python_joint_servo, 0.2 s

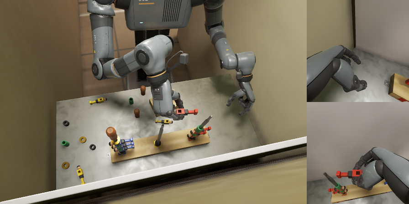R joints 41 13 -28 121 19 -103 87, 559 18 371, 11 60 -80, 93 -34 -13, 5, tips 16 30 123, 25 59 125, 6 44 64, -13 42 57. L joints -18 22 1 132 10 -71 74, 481 336 151, 38 -43 -82, -63 -77 11, 32, tips 17 -13 123, 27 -80 125, 6 -44 75, -13 -40 66. Torso joints 616. Camera 770 -117 949, -40 8 -91, 10 99 4
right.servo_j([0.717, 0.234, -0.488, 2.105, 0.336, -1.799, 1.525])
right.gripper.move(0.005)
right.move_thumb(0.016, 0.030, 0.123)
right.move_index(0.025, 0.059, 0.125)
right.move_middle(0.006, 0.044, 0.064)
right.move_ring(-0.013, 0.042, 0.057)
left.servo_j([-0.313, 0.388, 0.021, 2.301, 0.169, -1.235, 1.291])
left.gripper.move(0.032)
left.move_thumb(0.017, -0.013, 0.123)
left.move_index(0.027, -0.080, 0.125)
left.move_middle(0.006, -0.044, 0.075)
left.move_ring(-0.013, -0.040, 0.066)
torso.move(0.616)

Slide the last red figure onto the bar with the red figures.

right.servo_j([0.876, 0.234, -0.525, 1.923, 0.462, -1.720, 1.469])
right.gripper.move(0.000)
right.move_thumb(0.019, 0.044, 0.119)
right.move_index(0.024, 0.046, 0.120)
right.move_middle(0.006, 0.044, 0.063)
right.move_ring(-0.013, 0.041, 0.057)
left.servo_j([-0.313, 0.389, 0.022, 2.301, 0.170, -1.235, 1.291])
left.move_index(0.026, -0.080, 0.125)
